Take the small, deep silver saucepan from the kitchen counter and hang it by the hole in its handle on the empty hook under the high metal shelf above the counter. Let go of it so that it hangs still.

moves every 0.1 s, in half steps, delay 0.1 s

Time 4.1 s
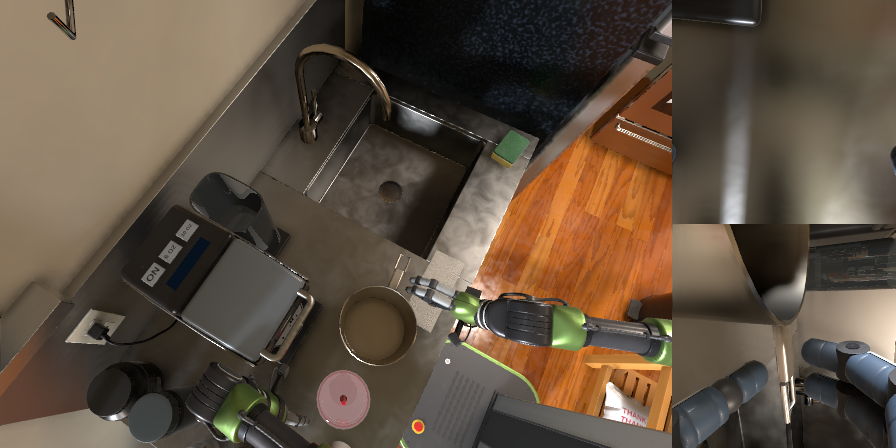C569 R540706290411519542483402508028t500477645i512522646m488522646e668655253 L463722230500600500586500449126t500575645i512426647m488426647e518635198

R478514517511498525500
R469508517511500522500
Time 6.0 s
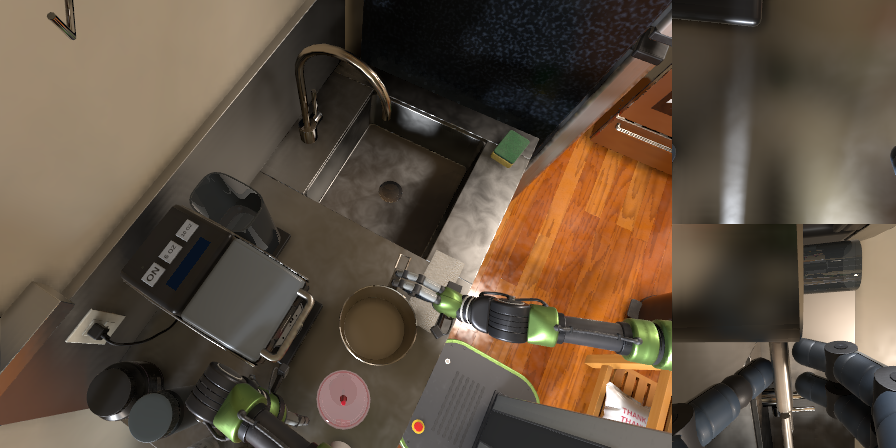C569 R533708294410502543498400501010t500485646i512512646m488512646e662657253 L463722230500600500586500449126t500575645i512426647m488426647e518635198

Ri500496500m500496500
Ri500496500m500496500
Ri500495500m500495500
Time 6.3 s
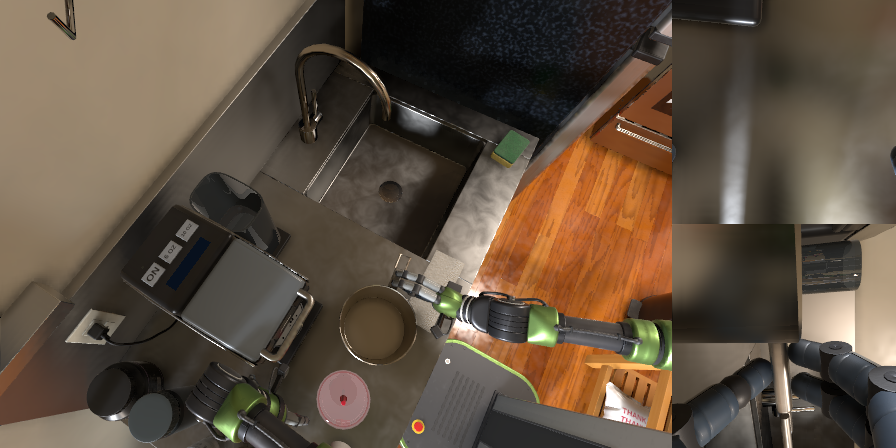C569 R533707294410502543498400501007t500485646i512509647m488509647e662657253 L463722230500600500586500449126t500575645i512426647m488426647e518635198

Rt500512495i500493497m500493497
Rt500523488i500485492m500485492
R501498499t500531482i500479488m500479488
R501484499504500499500t500529483
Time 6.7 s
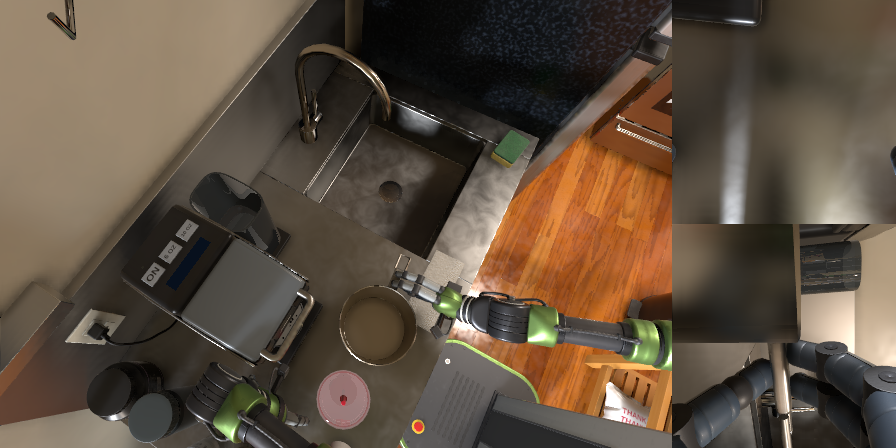C569 R533708294410502543498400501004t500487645i512508646m488508646e662657253 L463722230500600500586500449126t500575645i512426647m488426647e518635198

R500464494510500496500t500528484
R498434491519500491500
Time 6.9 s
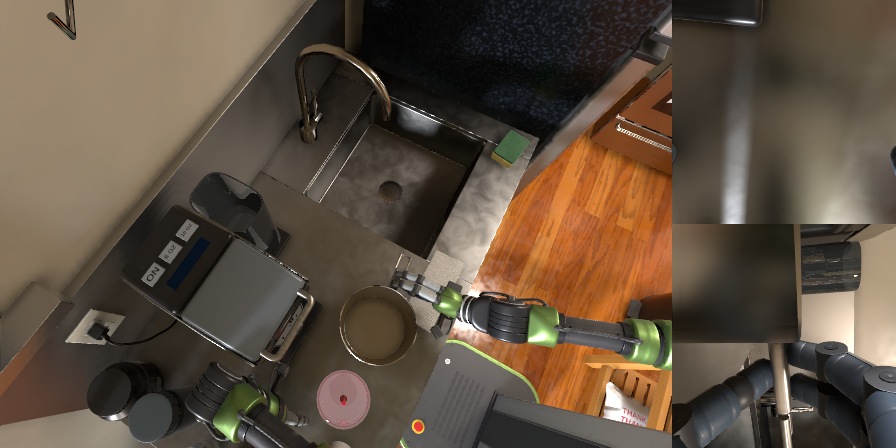C569 R533706294410502543497400499004t500488645i512508646m488508646e663657253 L463722230500600500586500449126t500575645i512426647m488426647e518635198

R496410490525500489500
R496392490529496488500
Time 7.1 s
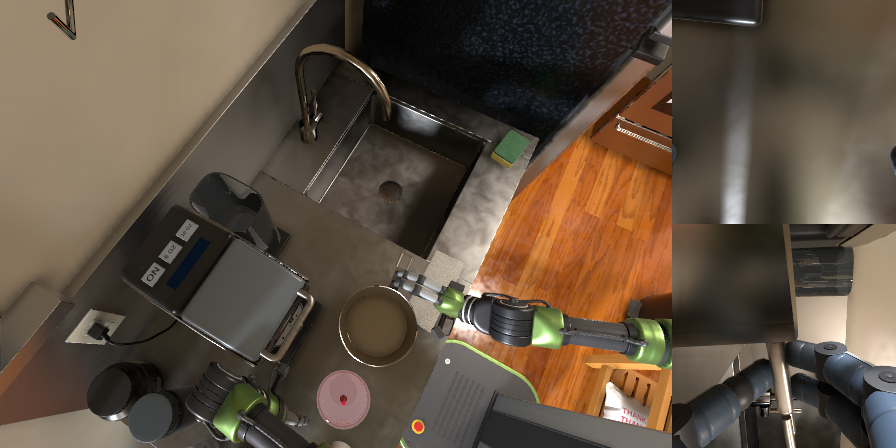C569 R532699293410502543493401492004t500488644i512507646m488509646e664656255 L463722230500600500586500449126t500575645i512426647m488426647e518635198

R500382494528492489500
R505374503525482492500i500482490m500476487
